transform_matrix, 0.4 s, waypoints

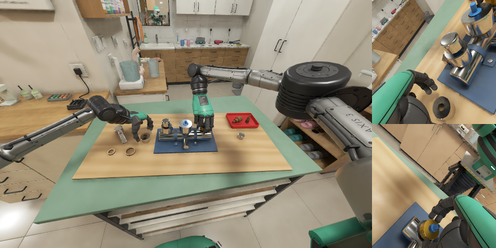R 500 -178 970, 1 0 -100, -100 -4 -1, 40, tips 14 19 124, 24 74 126, 6 74 125, -10 40 66, -21 39 60. L 544 85 928, 0 -1 -100, -81 59 -1, 64, tips 15 -7 124, 24 -86 125, 6 -86 125, -10 -41 66, -22 -39 59. Base. Head -11 36. Camera 128 -17 1333, 73 -16 -67, -19 -98 2
right matrix: 0.042 -0.999 0.013 0.500 -0.999 -0.042 0.004 -0.178 -0.003 -0.014 -1.000 0.970; gripper: 0.040; thumb: 0.014 0.019 0.124; index: 0.024 0.074 0.126; middle: 0.006 0.074 0.125; ring: -0.010 0.040 0.066; little: -0.021 0.039 0.060
left matrix: -0.588 -0.809 0.000 0.544 -0.809 0.588 -0.012 0.085 0.010 -0.007 -1.000 0.928; gripper: 0.064; thumb: 0.015 -0.007 0.124; index: 0.024 -0.086 0.125; middle: 0.006 -0.086 0.125; ring: -0.010 -0.041 0.066; little: -0.022 -0.039 0.059
base: 0.000 0.000 0.000
head: -0.197 0.635

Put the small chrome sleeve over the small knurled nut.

right matrix: 0.059 -0.998 0.016 0.500 -0.998 -0.059 -0.006 -0.179 0.007 -0.016 -1.000 0.971; gripper: 0.034; thumb: 0.014 0.024 0.124; index: 0.024 0.068 0.126; middle: 0.006 0.069 0.125
left gripper: 0.065; thumb: 0.016 -0.007 0.124; ring: -0.010 -0.041 0.065
